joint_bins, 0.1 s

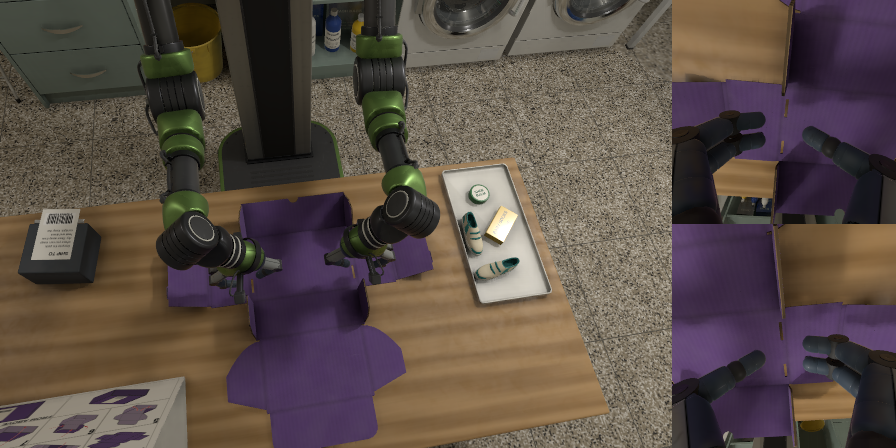R joints -4 31 75 41 -100 103, 645 -115 65, 0 0 -100, 0 -100 0, 36, tips 0 -27 129, 12 26 131, -12 26 130. L joints -3 31 75 40 -100 103, 647 117 65, 0 0 -100, 0 -100 0, 35, tips 0 27 129, 12 -26 131, -12 -25 130. Torso joints 653. Base. Camera 973 -38 1010, -41 12 -91, 16 98 6

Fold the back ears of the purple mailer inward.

128 129 125 128 129 127 70 128 130 128 128 126 128 128 126 127 128 129 125 128 129 127 69 128 126 129 128 130 128 128 130 128 128 128 128 128
